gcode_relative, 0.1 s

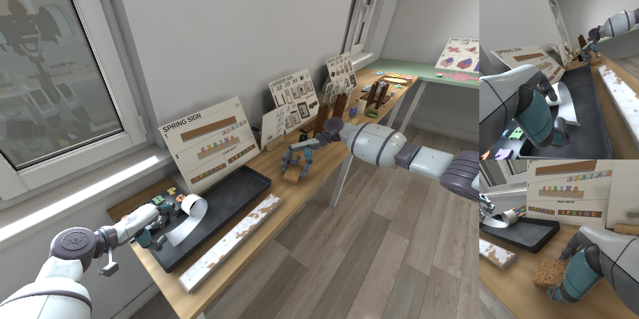R 703 -371 28, -30 60 -74, 89 45 1, 36, tips 21 18 153, 21 95 155, 9 55 82. L 721 177 59, 0 -50 -86, -47 76 -44, 23, tips 25 -28 133, 25 -90 135, 9 -54 92. Base. Camera 252 227 633, 66 -46 -60, -59 -81 -3

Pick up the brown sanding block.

T1 G91 G1 X0.0 Y0.0 Z0.0 A0.0 B0.0 C0.0 S21.3
T1 M100 (middle) 0.0 0.6 -1.5
T2 G91 G1 X0.0 Y0.1 Z0.9 A0.2 B0.2 C0.3 S24.7
